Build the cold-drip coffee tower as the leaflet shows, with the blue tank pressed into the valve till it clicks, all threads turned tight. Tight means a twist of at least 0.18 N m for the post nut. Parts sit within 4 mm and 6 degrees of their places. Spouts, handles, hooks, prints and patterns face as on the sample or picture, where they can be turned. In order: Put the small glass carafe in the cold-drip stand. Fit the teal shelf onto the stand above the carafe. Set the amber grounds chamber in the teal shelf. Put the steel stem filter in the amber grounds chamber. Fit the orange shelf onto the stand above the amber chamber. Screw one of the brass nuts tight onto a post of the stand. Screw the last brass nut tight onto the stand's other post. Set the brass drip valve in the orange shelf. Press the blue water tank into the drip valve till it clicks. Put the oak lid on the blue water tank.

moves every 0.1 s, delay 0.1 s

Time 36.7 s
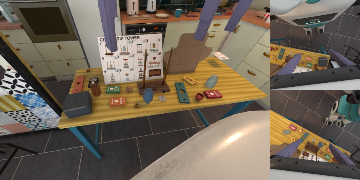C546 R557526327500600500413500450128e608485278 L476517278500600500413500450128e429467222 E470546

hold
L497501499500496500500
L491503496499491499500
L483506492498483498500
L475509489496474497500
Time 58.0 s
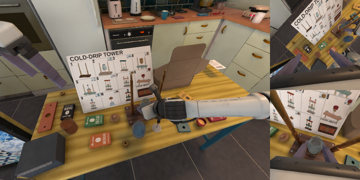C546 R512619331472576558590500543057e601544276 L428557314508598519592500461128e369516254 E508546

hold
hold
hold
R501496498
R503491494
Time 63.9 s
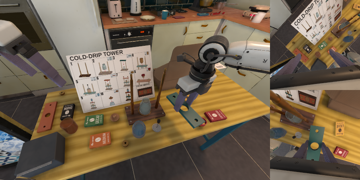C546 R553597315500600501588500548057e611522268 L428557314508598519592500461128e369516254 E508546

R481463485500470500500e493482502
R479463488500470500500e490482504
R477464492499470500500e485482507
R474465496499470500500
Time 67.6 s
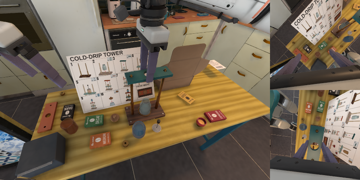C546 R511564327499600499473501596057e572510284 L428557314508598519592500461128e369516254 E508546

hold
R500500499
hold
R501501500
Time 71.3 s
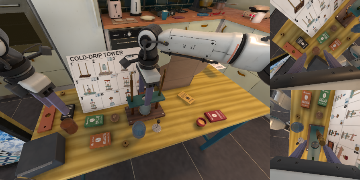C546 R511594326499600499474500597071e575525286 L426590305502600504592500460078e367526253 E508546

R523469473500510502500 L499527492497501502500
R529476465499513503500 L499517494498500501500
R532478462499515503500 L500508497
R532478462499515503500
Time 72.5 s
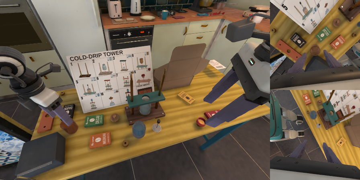C546 R556565287487599506537499593071e626515247 L425600301501600500591500459078e367528253 E508546

R552489488500515502500
R553490492501515502500
R551490494501514502500
R547492495501513502500
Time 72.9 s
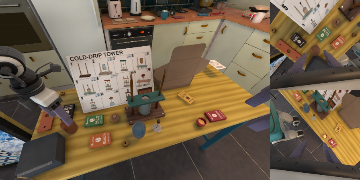C546 R579560282485598511558500582071e635522226 L425600301501600500591500459078e367528253 E508546

R536494496501510501500
R524496497500507500500
R512498499
R504500501500501499500
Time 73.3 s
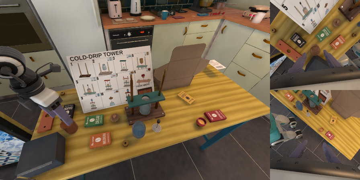C546 R592557280484598514568500573071e637527214 L425600301500600500591500459078e367528253 E508546

hold
hold
L500506500499500501500
L501513500
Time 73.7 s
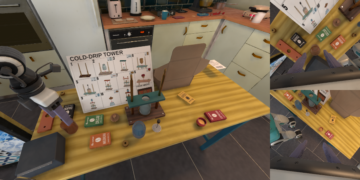C546 R593557281485598514568500573071e637527214 L425601301500600500591500459078e367528253 E508546

R500500500 L501520500
L500524500
L500522500
L501517501
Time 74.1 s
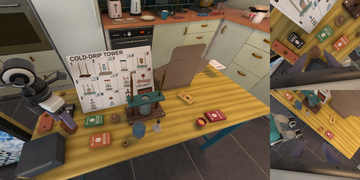C546 R593557281485598514568500573071e637527214 L425610301499600499591500459078e368529255 E508546

L501513501
L500511500
hold
hold
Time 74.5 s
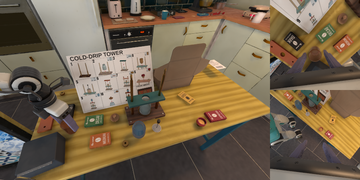C546 R593557281485598514568500573071e637527214 L425615302499600499591500459078e368529257 E508546

L500500500
hold
L500500500500500500472
hold
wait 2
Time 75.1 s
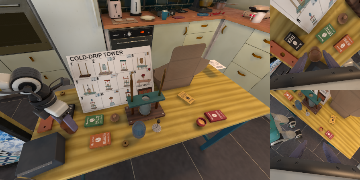C546 R593557281485598514568500573071e637527214 L425615302499600500591500459058e368529257 E508546

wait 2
L500499500
L500494500
L501487500
L504476500
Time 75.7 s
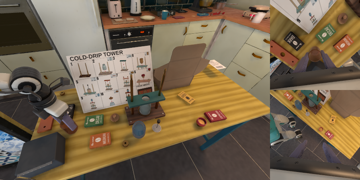C546 R593557281485598514568500573071e637527214 L425614301500600499591500459054e368529256 E508546

L509468500
L522467500500501500500
L536471500
L545476500500501500500
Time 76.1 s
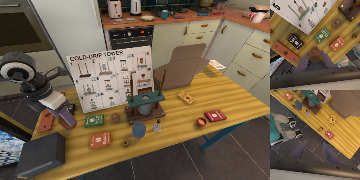C546 R593557281485598514568500573071e637527214 L430603302500600500591500459054e370526259 E508546

L549480500500502500500
L549481500
L549481500500501499500e534476533
L549482500e538476530
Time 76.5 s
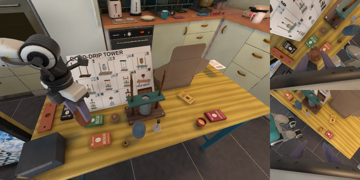C546 R593557281485598514568500573071e637527214 L451593301499600499590501457054e382517276 E508546

L550482501500501499500e541479528
L550483501500502499500e543483525
L550484502e544484522
L550486502501502499500e546487519
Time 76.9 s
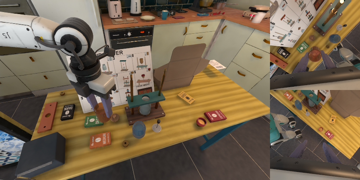C546 R593557280485598514568500573071e637527214 L473586302499600499589500455054e400507288 E508546

L551488503e547489516
L551489504500501499500
L551490505500501499500
L549493508
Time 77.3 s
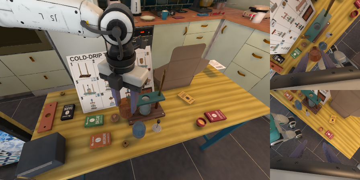C546 R593557281485598514568500573071e637527214 L495580303500600499589500454054e421502296 E508546

L545495514501502500500
L533498525
L519502535
L504504539
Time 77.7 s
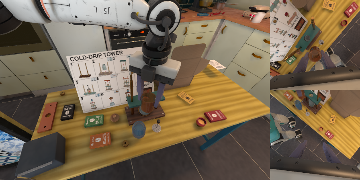C546 R593557281485598514568500573071e637527214 L514579309499600500588501452054e440503299 E508546

L494505537
L492504529
L493503521
L496501511
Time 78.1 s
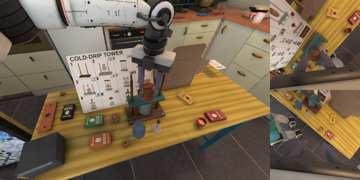C546 R593557280485598514568500573071e637527214 L514581324500600500588500452054e443508301 E508546

hold
hold
hold
L501502500
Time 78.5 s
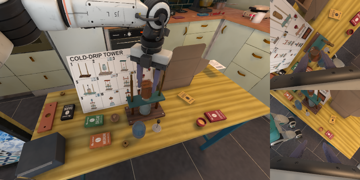C546 R593557281485598514568500573071e637527214 L513581327500600500588500452054e443509301 E508546

L501505501499500500500
L501507500
L500508500
L500508500
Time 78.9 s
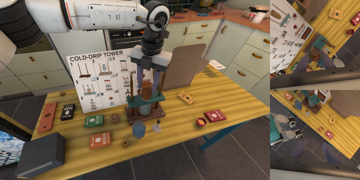C546 R593557281485598514568500573071e637527214 L513583327500600499588500452054e443510301 E508546

L500508500
L500507500
L500506500
L500503500
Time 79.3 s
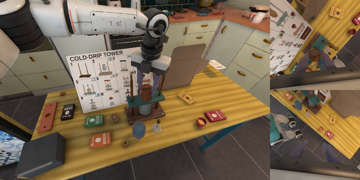C546 R593557281485598514568500573071e637527214 L514587327500600499588500452054e444512302 E508546

hold
hold
R500500500500500500467 L500500499500500500513
hold
hold
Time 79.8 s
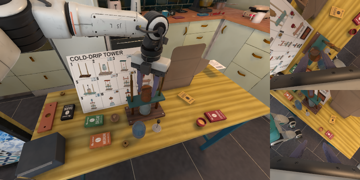C546 R593557281485598514568500573071e637527214 L514588327500600499588500452054e444512302 E508546

hold
hold
hold
hold
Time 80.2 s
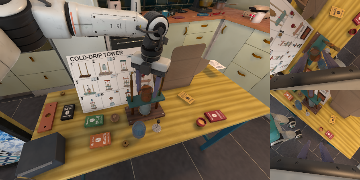C546 R593557281485598514568500573038e637527214 L514588327500600499588500452067e444512302 E508546

hold
R499500500
R494503502
R487508505499500499500 L500499500
R478514509 L500492501
R469519511498500498500e496491525 L500482501
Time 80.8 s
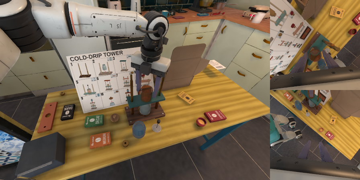C546 R590559282486598514568500573038e637526216 L513588327500600499588500452067e443512302 E508546

R463522513498501498500e494489531 L500471500
R460523515498501498500e491489537 L500462500
R460525515498500498500e488490542 L500454500e503477491
R460525515498500498500 L498451499
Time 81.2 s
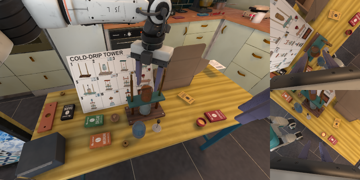C546 R575568287489599510569500573038e634522230 L514576327500600499588500452067e444507300 E508546

R460525515498500498500 L491453497501500500500
R459525515498500498500 L480460495
R459524515498501498500 L465475491502500499500
R460524515498501498500e469498542 L454491487503500498500
